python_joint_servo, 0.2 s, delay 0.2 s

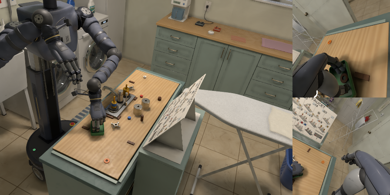R joints 83 57 -44 107 -110 103 -142, 529 -306 1258, 0 0 -100, 100 0 0, 96, tips 15 -12 123, 21 106 124, 4 106 125, -13 107 122, -28 104 102. L joints 62 -3 -86 71 37 -58 45, 542 -174 884, 0 0 -100, -80 60 0, 34, tips 15 -21 125, 24 -71 126, 7 -71 126, -10 -41 60, -21 -41 55. Torso joints 761. Base. Camera 1193 -857 1774, -39 72 -58, 83 55 12
right.servo_j([1.455, 0.995, -0.770, 1.864, -1.912, 1.793, -2.472])
right.gripper.move(0.096)
right.move_thumb(0.015, -0.012, 0.123)
right.move_index(0.021, 0.106, 0.124)
right.move_middle(0.004, 0.106, 0.125)
right.move_ring(-0.013, 0.107, 0.122)
right.move_little(-0.028, 0.104, 0.102)
left.servo_j([1.088, -0.045, -1.495, 1.235, 0.647, -1.004, 0.783])
left.gripper.move(0.034)
left.move_thumb(0.015, -0.021, 0.125)
left.move_index(0.024, -0.071, 0.126)
left.move_middle(0.007, -0.071, 0.126)
left.move_ring(-0.010, -0.041, 0.060)
left.move_little(-0.021, -0.041, 0.055)
torso.move(0.761)
base.move(0.000, 0.000, 0.000)

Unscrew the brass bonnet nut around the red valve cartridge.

right.servo_j([1.455, 0.994, -0.771, 1.865, -1.913, 1.793, -2.470])
left.servo_j([1.193, 0.071, -1.473, 1.437, 0.749, -1.099, 0.789])
left.gripper.move(0.051)
left.move_thumb(0.015, -0.014, 0.125)
left.move_index(0.024, -0.079, 0.126)
left.move_middle(0.007, -0.080, 0.126)
left.move_ring(-0.010, -0.040, 0.065)
left.move_little(-0.021, -0.039, 0.059)
